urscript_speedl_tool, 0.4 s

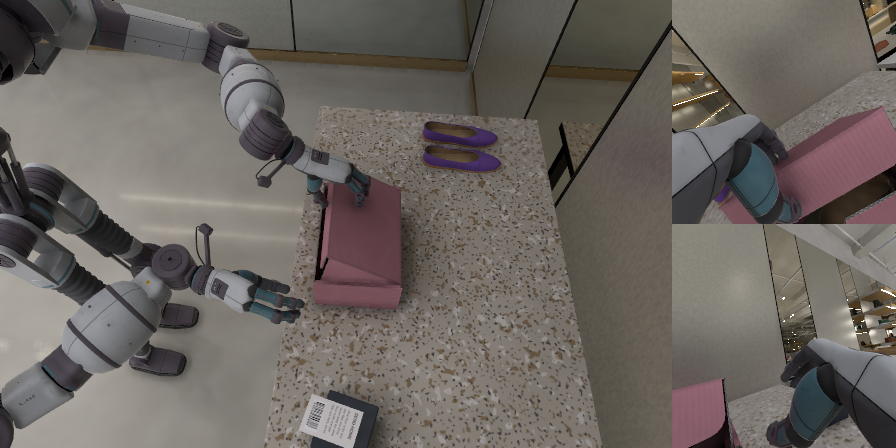R -104 934 443, 87 49 7, 37 -56 -74, 68, tips 21 14 153, 30 102 155, 6 103 154. L 13 915 690, 25 97 -2, -97 25 6, 65, tips 21 -13 153, 30 -97 155, 6 -100 155. Base. Camera 1107, 0 83 56, 100 0 0

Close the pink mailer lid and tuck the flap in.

speedl(in_tool([-0.009, 0.006, 0.000, 0.00, -0.02, -0.02]), a=5) # right
rq_move(109) # right
set_thumb([0.000, 0.000, 0.000]) # right
set_index([0.000, 0.000, 0.000]) # right
set_middle([0.000, 0.000, 0.000]) # right
speedl(in_tool([0.000, 0.002, 0.002, 0.01, 0.00, 0.00]), a=5) # left
rq_move(149) # left
set_thumb([0.000, 0.000, 0.000]) # left
set_index([0.000, 0.000, 0.000]) # left
set_middle([0.000, 0.000, 0.000]) # left
set_base([0.000, 0.000, 0.000])
